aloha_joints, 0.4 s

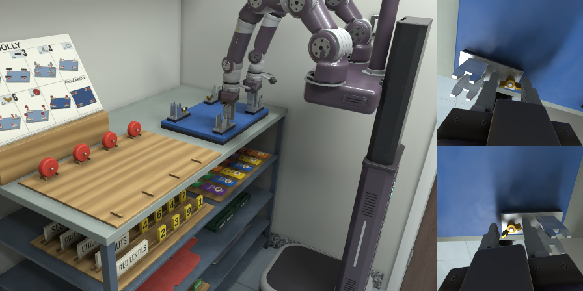R joints -12 41 38 82 0 18 3, 441 -111 68, 1 0 -100, 15 -99 0, 43. L joints -13 42 38 81 0 19 22, 442 98 68, 0 0 -100, 16 -99 0, 43. Torso joints 860. Base. Camera -250 1432 634, 44 -80 -42, -86 -50 5
[-0.235, 0.731, 0.658, 1.413, 0.005, 0.339, 0.389, 0.46, -0.202, 0.713, 0.671, 1.437, -0.001, 0.310, 0.049, 0.46, 0.860, 0.000, 0.000, 0.000]

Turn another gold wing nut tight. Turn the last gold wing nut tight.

[-0.233, 0.732, 0.654, 1.417, 0.009, 0.338, 1.342, 0.46, -0.204, 0.714, 0.673, 1.438, -0.016, 0.305, -0.896, 0.46, 0.860, 0.000, 0.000, 0.000]
